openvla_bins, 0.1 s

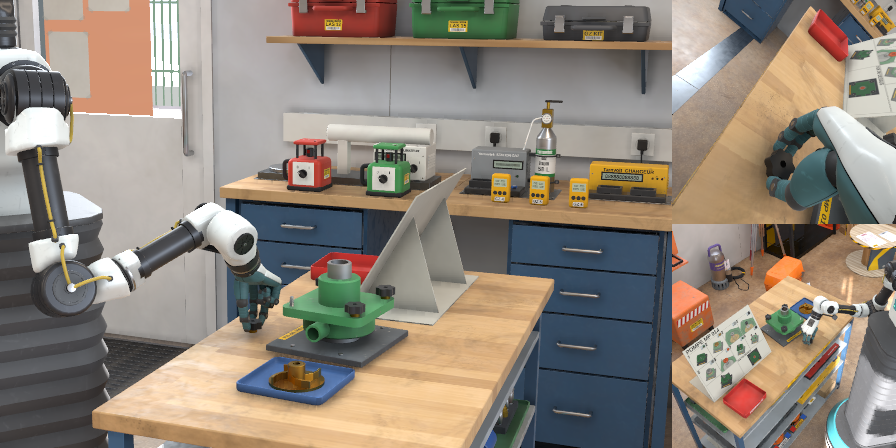R -166 192 1956, 0 98 20, 36 -18 92, 28, tips 15 25 124, 24 67 125, 6 69 125, -10 43 56, -22 42 51. Base. Camera 615, 1 -98 -20

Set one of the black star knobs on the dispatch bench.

128 129 128 128 128 128 39 127 122 130 128 131 129 128 132 129 128 128 128 128 128 128 128 128 128
